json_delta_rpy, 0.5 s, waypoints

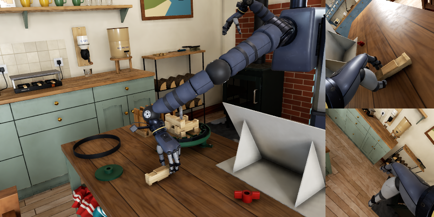R 531 -302 489, 0 0 -100, 100 0 0, 96, tips 15 -12 123, 21 106 124, 4 106 125, -13 107 122, -28 104 102. L 296 698 32, 0 0 -100, 98 -18 0, 41, tips 15 -19 124, 24 -75 126, 7 -76 126, -10 -40 66, -21 -39 59. Base. Camera -306 1357 560, 64 -70 -30, -75 -66 -7

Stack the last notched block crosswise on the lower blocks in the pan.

{"right": {"position": {"x": -0.5, "y": -0.4, "z": 0.1}}, "left": {"position": {"x": -0.3, "y": -0.4, "z": -1.4}, "rotation": {"roll": 0.1, "pitch": 0.0, "yaw": -0.1}, "grip": 0.19, "thumb": {"thumb_x": 0.0, "thumb_y": -12.0, "thumb_z": 0.0}, "index": {"index_x": 0.0, "index_y": 13.6, "index_z": -0.6}, "middle": {"middle_x": 0.0, "middle_y": 13.0, "middle_z": -0.6}, "ring": {"ring_x": -0.1, "ring_y": 0.1, "ring_z": 0.0}, "little": {"little_x": 0.5, "little_y": 0.2, "little_z": 0.2}}}
